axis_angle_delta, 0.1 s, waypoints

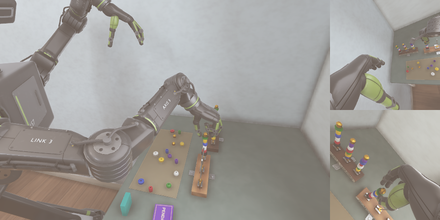R 660 -109 142, 1 0 -100, 98 -18 1, 26, tips 15 26 124, 23 67 126, 6 68 125, -10 40 66, -21 39 59. L 425 142 438, 0 0 -100, -100 0 0, 96, tips 15 12 123, 21 -106 124, 4 -106 125, -13 -107 122, -28 -104 102. Base. Camera 393 -632 544, 19 86 -47, 97 -24 -4

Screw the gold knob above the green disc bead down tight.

right position: -0.2 -0.1 0.0; rotation: -0.01 0.02 1.00 2.8; gripper: 2.0; thumb: 0.0 0.3 0.0; index: 0.0 -0.3 0.0; middle: 0.0 -0.2 0.0; ring: 0.0 0.0 0.0; little: 0.0 0.0 0.0
left position: -0.1 0.0 0.0; rotation: 0.26 -0.96 0.05 0.1
base: 0.0 0.0 0.0
